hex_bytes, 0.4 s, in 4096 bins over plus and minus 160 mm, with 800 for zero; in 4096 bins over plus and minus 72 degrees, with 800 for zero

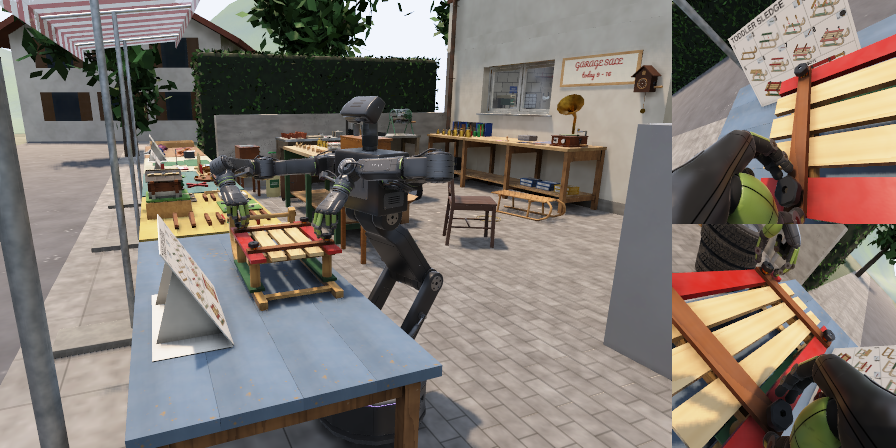R -344 413 1595, -1 100 0, 59 0 -81, 39, tips 15 19 124, 24 73 126, 6 74 125, -10 40 66, -21 39 59. L -33 409 1450, -1 100 1, 63 0 78, 39, tips 15 -20 124, 24 -74 126, 6 -74 125, -10 -40 66, -21 -39 60. Base. Camera 592, 0 25 97, 100 0 0

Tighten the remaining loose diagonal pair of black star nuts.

7FE7F580080280281CDB37FC86480180076E7F48007918008008008008008008007E67F78137FE801818DD18037A280080188580180086B801800800800800800800800800800
